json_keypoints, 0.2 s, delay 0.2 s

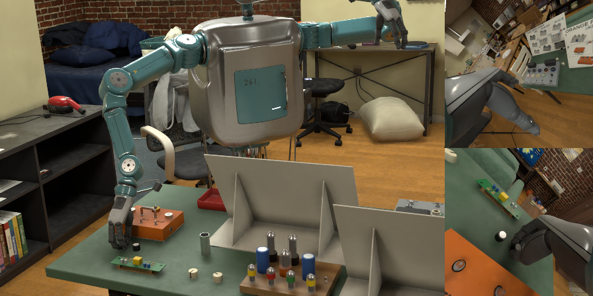R 403 -610 14, 1 0 -100, 67 -74 1, 12, tips 15 32 124, 24 58 125, 6 61 125. L 415 315 493, 0 0 -100, -100 0 0, 96, tips 15 12 123, 21 -106 124, 4 -106 125. Base. Camera 1996 -953 807, -88 37 -31, 41 91 -6
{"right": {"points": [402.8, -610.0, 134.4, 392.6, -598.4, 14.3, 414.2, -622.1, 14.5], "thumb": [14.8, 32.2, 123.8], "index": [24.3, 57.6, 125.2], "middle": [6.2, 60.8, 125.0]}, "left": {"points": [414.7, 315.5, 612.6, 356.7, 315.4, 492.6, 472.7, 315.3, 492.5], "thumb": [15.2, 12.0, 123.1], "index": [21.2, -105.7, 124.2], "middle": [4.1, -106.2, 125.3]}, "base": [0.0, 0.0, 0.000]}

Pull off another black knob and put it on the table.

{"right": {"points": [402.9, -609.4, 133.5, 390.4, -596.2, 13.4, 415.5, -623.3, 13.5], "thumb": [14.8, 30.0, 123.8], "index": [24.2, 60.8, 125.2], "middle": [6.4, 63.9, 125.2]}, "left": {"points": [415.1, 315.0, 612.6, 357.0, 314.9, 492.7, 473.0, 314.9, 492.6]}, "base": [0.0, 0.1, 0.000]}
